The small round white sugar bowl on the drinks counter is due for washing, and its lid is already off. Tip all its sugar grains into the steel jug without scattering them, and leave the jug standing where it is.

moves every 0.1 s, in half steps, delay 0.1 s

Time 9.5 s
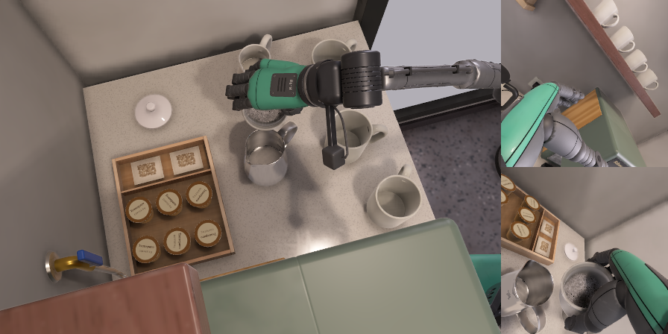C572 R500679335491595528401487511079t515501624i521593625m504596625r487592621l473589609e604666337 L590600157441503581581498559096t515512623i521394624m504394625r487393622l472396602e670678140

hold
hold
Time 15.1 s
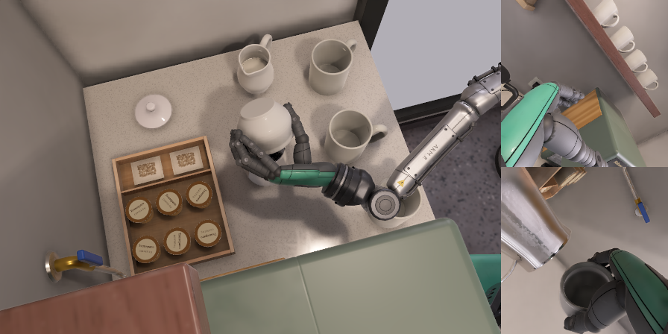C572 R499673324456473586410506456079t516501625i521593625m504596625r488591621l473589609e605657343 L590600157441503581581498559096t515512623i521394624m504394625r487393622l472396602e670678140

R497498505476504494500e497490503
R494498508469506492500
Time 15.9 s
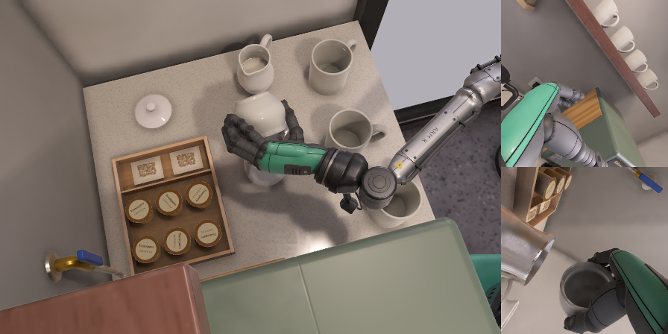C572 R497675328462514591408498462079t516501625i521593625m504596625r488591621l473589609e604654343 L590600157441503581581498559096t515512623i521394624m504394625r487393622l472396602e670678140

R495498512461506491500
R493496514461506491500
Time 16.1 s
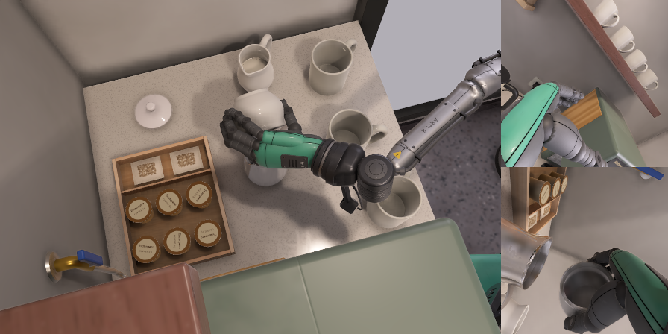C572 R496675329464528589407495464079t516501625i521593625m504596625r488591621l473589609e604653344 L590600157441503581581498559096t515512623i521394624m504394625r487393622l472396602e670678140

R495496515461506491500
R495498515461506491500
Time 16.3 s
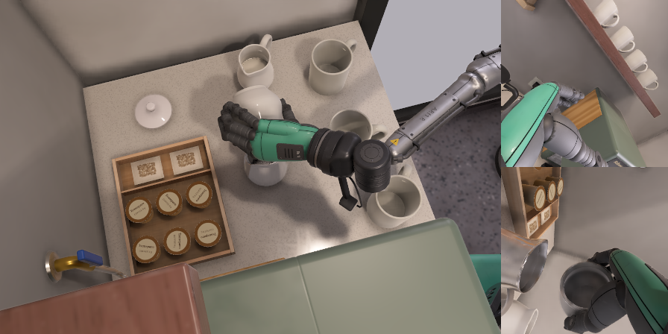C572 R495676331468544584406492468079t516501625i521593625m504596625r488591621l473589609e605652344 L590600157441503581581498559096t515512623i521394624m504394625r487393622l472396602e669678139

R496498514461508494500t498536496m502488500r500494501
R498496510461508497500
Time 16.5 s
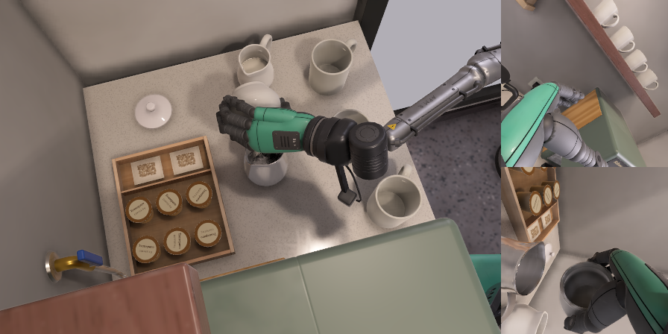C572 R495677332471556578405491471079t516501625i521593625m504596625r488591621l473589609e605652344 L590600157441503581581498559096t515512623i521394624m504394625r487393622l472396602e669678139

R497494505461508497500
R498496501461508497500
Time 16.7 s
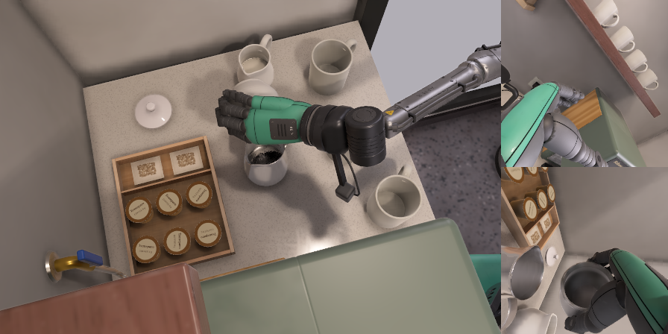C572 R495677333474567570404487476079t515501624i521593625m505596625r488591622l473589609e605654344 L590600157441503581581498559096t515512623i521394624m504394625r487393622l472396602e669678139

R499494498462510499500r501495500
R500494494462510499500
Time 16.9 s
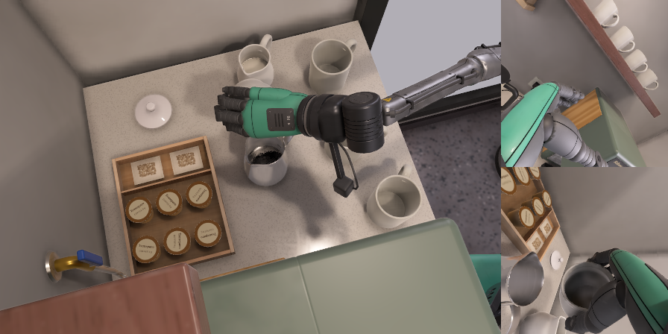C572 R495677332476576560403485480079t514501624i521593625m505596625r488591622l473589609e605656343 L590600157441503581581498559096t515512623i521394624m504394625r487393622l472396602e669678139

R501492489462510499500
R501492483461510497500
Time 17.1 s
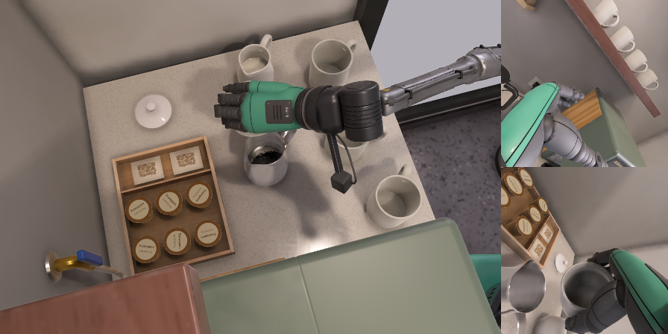C572 R494677331478584550402483486079t514501624i521593625m505596625r488592622l473589609e605658343 L590600157441503581581498559096t515512623i521394624m504394625r487393622l472396602e669678139

R503492476461510497500t501536497
R504492470462512499500
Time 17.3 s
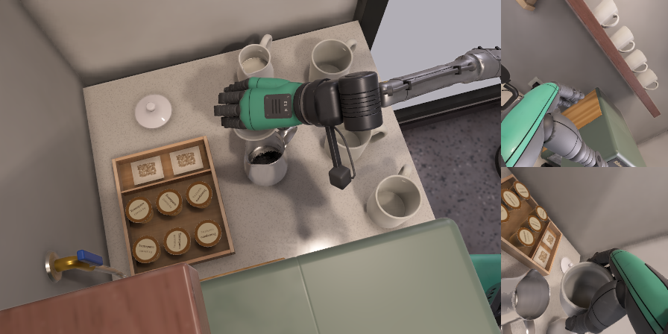C572 R495676329481590539402482492079t514501624i521593625m505596625r488592622l473589609e604659342 L590600157441503581581498559096t515512623i521394624m504394625r487393622l472396602e669678139

R506492464462512499500e494510490
R509492455462512499500
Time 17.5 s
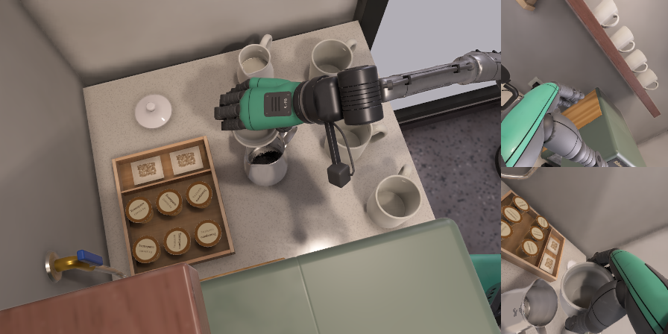C572 R495676325482595527402482499079t514501624i521593625m505596625r488592622l473589609e604661340 L590600157441503581581498559096t515512623i521394624m504394625r487393622l472396602e669678139

R511492446462512499500
R512496437462514499500
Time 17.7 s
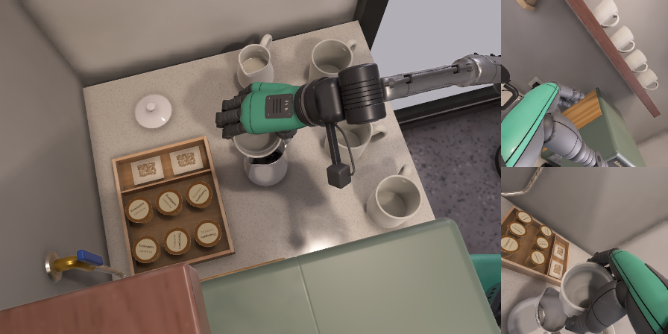C572 R496676320483598515402482505079t514501624i521593625m505596625r488592622l473589609e603662339 L590600157441503581581498559096t515512623i521394624m504394625r487393622l472396602e669678140

R514502427462514499500
R516508423462514499500t502536497m500488500r500495500
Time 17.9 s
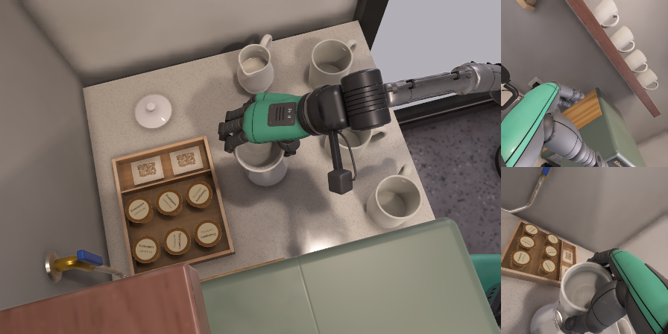C572 R497675313484599502402484513079t514501624i521593625m505596625r488592622l473589609e602664337 L590600157441503581581498559096t515512623i521394624m504394625r487393622l472396602e670678140

R517518422463514500500
R517528425463514500500
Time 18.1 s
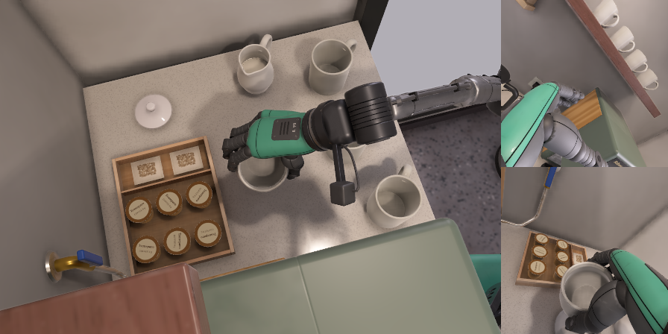C572 R498677305483598490403486520079t514501624i521593625m504596625r487592622l473589609e602668335 L590600157441503581581498559096t515512623i521394624m504394625r487393622l472396602e670678140

R516542433462514501500
R514550443462512501500
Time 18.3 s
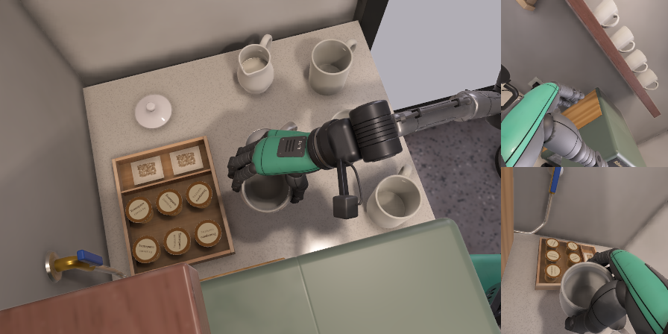C572 R499680296482596478404488526079t515501624i521593625m504596625r487591622l473589609e602672331 L590600157441503581581498559096t515512623i521394624m504394625r487393622l472396602e669678140

R510560457462512501500
R507566468463510500500
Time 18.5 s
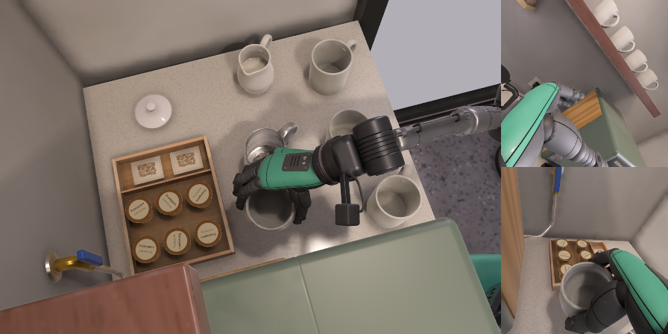C572 R501685290480592466406491532079t515501624i521593625m504596625r487591622l473589609e605678328 L590600157441503581581498559096t515512623i521394624m504394625r487393622l472396602e669678140

R504578478469508501500
R504586483477506501500
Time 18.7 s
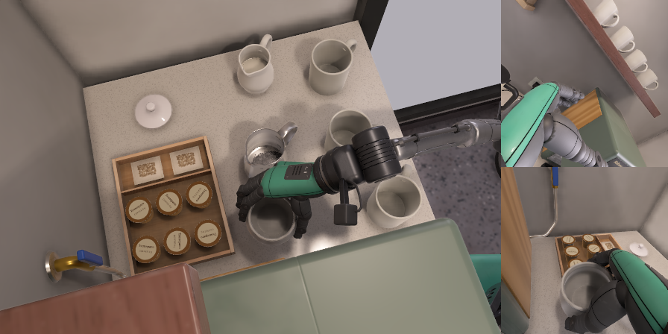C572 R501692287478587455407495536079t515501624i521593625m504596625r487591622l473589609e608684325 L590600157441503581581498559096t515512623i521394624m504394625r487393622l472396602e669678140

R504580489e531526487
R502562493t503536497
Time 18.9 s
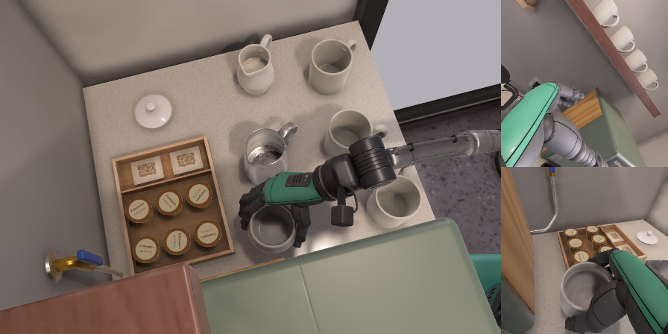C572 R501699285477584451407497538079t515501624i521593625m504596625r487591622l473589609e612689322 L590600157441503581581498559096t515512623i521394624m504394625r487393622l472396602e669678140

R500544497500500500500
R500532497
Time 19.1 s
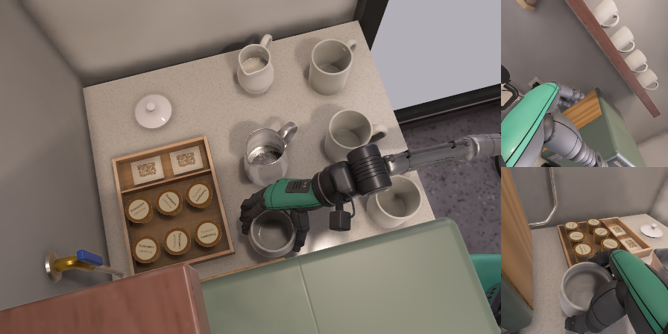C572 R501707285477583449408497538079t515501624i521593625m504596625r487591622l473589609e615690321 L590600157441503581581498559096t515512623i521394624m504394625r487393622l472396602e670678140

R500522500
R502516499t501528499i499485500m501491500r501496500
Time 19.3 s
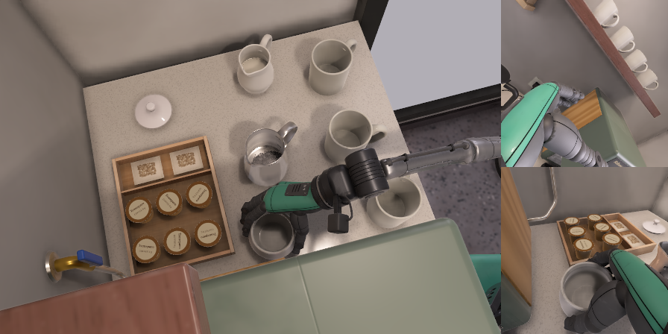C572 R501711284477583449408498538079t516501624i521593625m504596625r487591622l473589609e615691321 L590600157441503581581498559096t515512623i521394624m504394625r487393622l472396602e670678140

R503512500t500509500i500495500m500497500r500499500l500501500
Rt500499500i500501500m500501500r500501500
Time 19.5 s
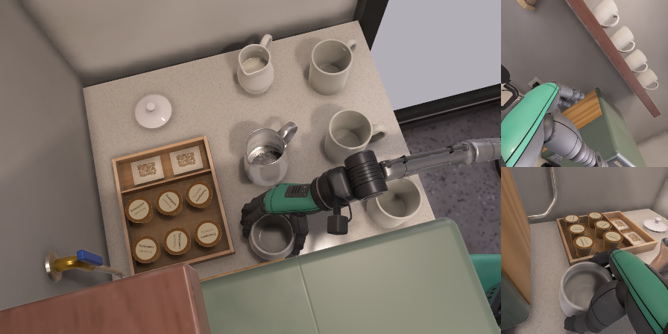C572 R501712284477583449408498538079t516500624i521593625m504596625r487591622l473589609e616692320 L590600157441503581581498559096t515512623i521394624m504394625r487393622l472396602e670678140

R500500500t500499500i500501500r500502500
Rt500499500i500502500m500502500r500502500l500502499
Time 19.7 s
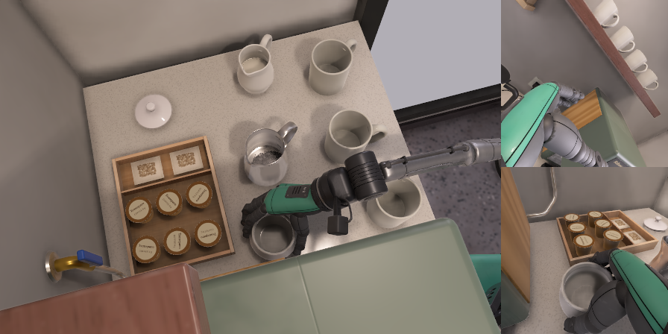C572 R501713284477583449408497538082t515498624i521594625m504597625r487592622l473590609e616692320 L590600157441503581581498559096t515512623i521394624m504394625r487393622l472396602e670678140

Rt500499500i500502500m500503500r500503500l500503499
Rt500494500i500506500m500506500r500507500l500507497
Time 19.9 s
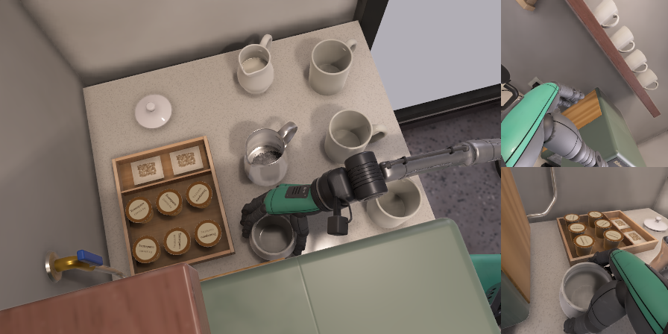C572 R501713284477583449408497538084t515498624i521595625m504598625r487593622l473591609e616692320 L590600157441503581581498559096t515512623i521394624m504394625r487393622l472396602e670678140

Rt500490499i500507500m500508500r500511500l499512495
Ri500506500r501508500l499510495
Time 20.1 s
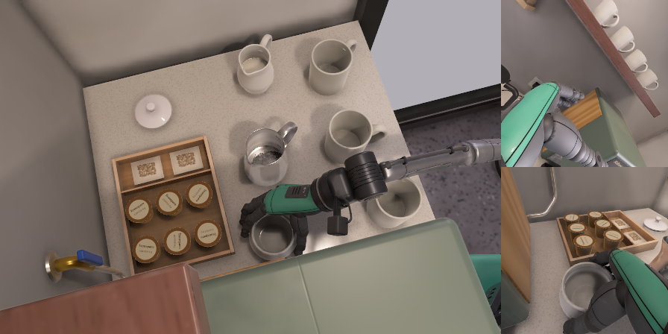C572 R501713284477583449408497538088t515496624i521598625m504600625r487596622l473594607e616692320 L590600157441503581581498559096t515512623i521394624m504394625r487393622l472396602e670678140

Ri500505499r500507499
hold
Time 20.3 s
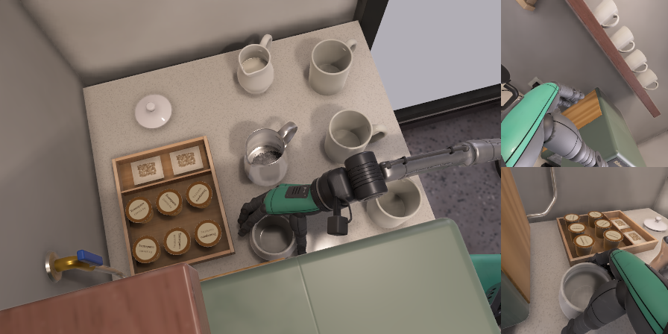C572 R501713284477583449408497538096t515488623i521604625m503606625r487604622l472601604e616692320 L590600157441503581581498559096t515512623i521394624m504394625r487393622l472396602e670678140

Rr500502500
Rl500502499
hold
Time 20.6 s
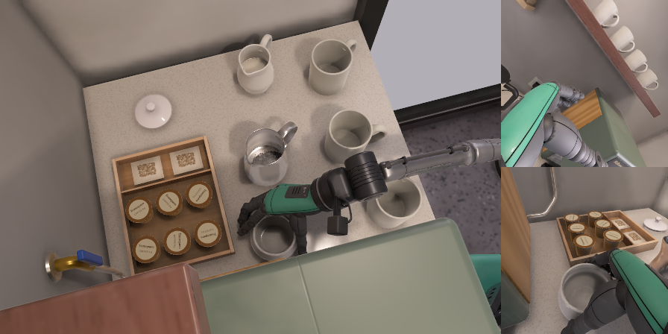C572 R501713284477583449408497538096t515487623i521605625m503606625r487607621l472603603e616692320 L590600157441503581581498559096t515512623i521394624m504394625r487393622l472396602e670678140

R501492502
R501480504
R502460506
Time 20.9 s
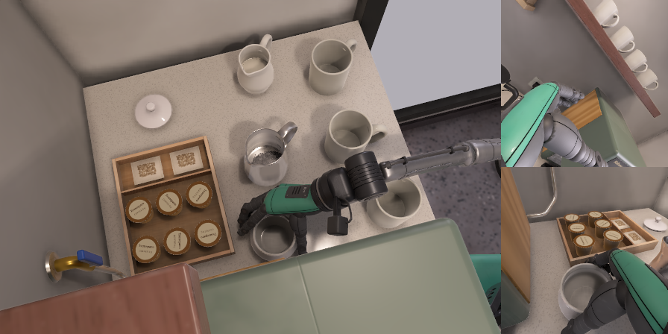C572 R501713284477583449408497538096t515487623i521605625m503606625r487607622l472604602e616692320 L590600157441503581581498559096t515512623i521394624m504394625r487393622l472396602e670678140

R504440507
R506422510
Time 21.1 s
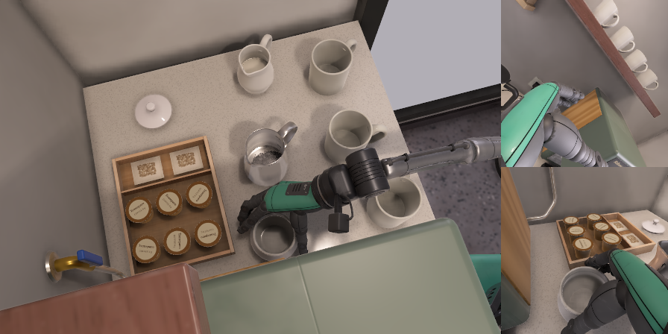C572 R501709285477583449408497538096t515487623i521605625m503606625r487607622l472604602e616691321 L590600157441503581581498559096t515512623i521394624m504394625r487393622l472396602e670678140

R510408512
R513406512
